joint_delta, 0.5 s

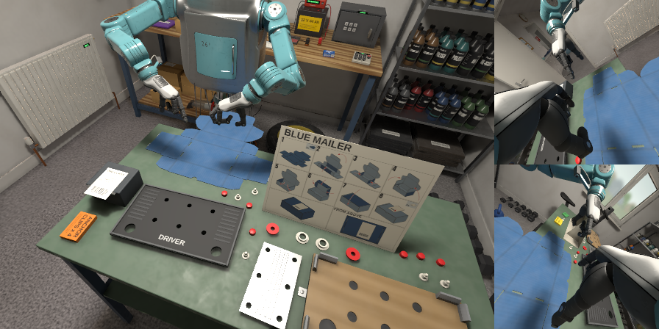R joints 86 20 -77 73 92 -56 -22, 577 0 1005, 3 8 -100, 35 93 9, 72, tips 15 -12 123, 16 105 124, 6 44 74. L joints 61 27 -24 76 74 -91 -45, 577 201 1003, 3 -8 -100, -34 94 -8, 30, tips 16 -16 107, 16 -78 107, 6 -44 74. Torso joints 315. Base. Camera 1263 419 1540, -70 -14 -70, -26 96 6

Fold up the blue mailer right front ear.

R458493585519428449512499t500500500i500500500m500500500 L499504507520499497508501t500500499i500500500m500499500 T477 B500500500
